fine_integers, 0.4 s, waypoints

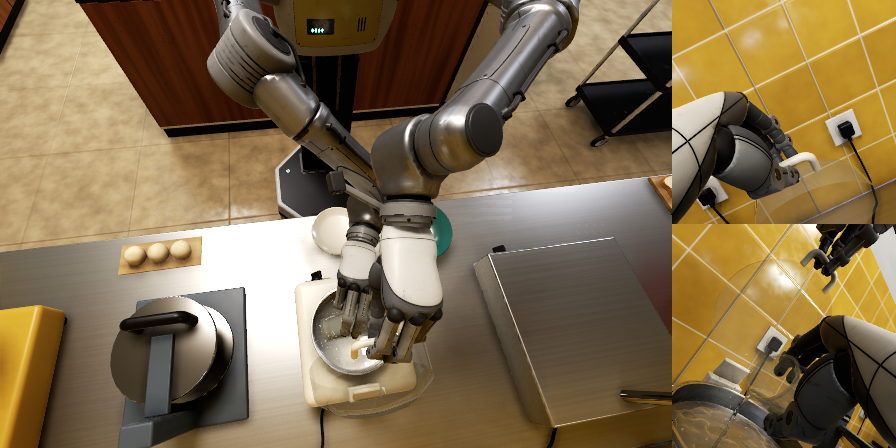R 831 -77 170, 73 -29 -62, 57 -25 78, 42, tips 14 20 134, 26 78 135, 6 79 135, -11 47 60. L 882 -69 360, 48 -23 -85, -87 0 -49, 5, tips 17 -43 134, 26 -65 135, 7 -62 136, -11 -44 66. Camera 913 -144 778, -43 10 -90, 15 99 4
83126,-7704,16979,19400,12829,6436,4209,1356,2005,13404,2553,7770,13515,635,7898,13530,-1067,4698,5998,88171,-6936,36047,-19485,20618,-7617,484,1724,-4276,13430,2595,-6526,13489,716,-6234,13554,-1078,-4448,6565

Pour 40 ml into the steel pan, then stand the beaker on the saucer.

83169,-7913,17962,21201,12959,8142,2710,1555,4180,12980,2455,6661,13315,618,6850,13250,-1066,4705,5999,88119,-6858,36161,-19481,20605,-7608,0,1730,-4700,13314,2565,-6361,13440,693,-6035,13429,-1076,-4450,6557
